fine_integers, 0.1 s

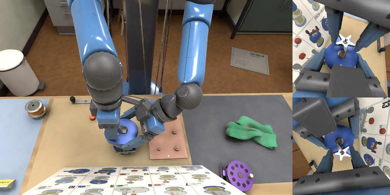R 542 -6 116, 0 0 -100, 99 12 0, 49. L 538 26 79, 25 -75 -62, -95 -32 0, 86. Base. Camera 797 94 600, -61 -3 -79, -10 99 4
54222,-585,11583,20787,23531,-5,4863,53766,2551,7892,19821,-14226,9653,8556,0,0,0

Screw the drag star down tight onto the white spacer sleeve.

54247,-470,11549,26020,17577,-14,4060,53772,2573,7861,19831,-14230,9640,7765,5,1,-2
